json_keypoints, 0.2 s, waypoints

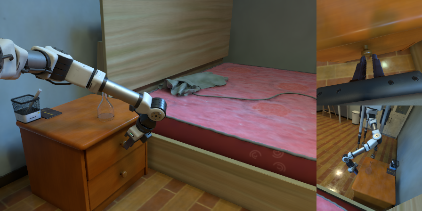R 769 112 266, -3 60 -80, 100 6 1, 16. Camera 59 -550 791, 76 55 -35, 59 -81 0
{"arm": {"points": [773.0, 40.4, 362.4, 751.2, 110.8, 265.9, 787.3, 113.1, 266.2]}}

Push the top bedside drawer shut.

{"arm": {"points": [772.3, 46.1, 361.2, 750.5, 116.7, 264.9, 786.6, 119.0, 265.2]}}
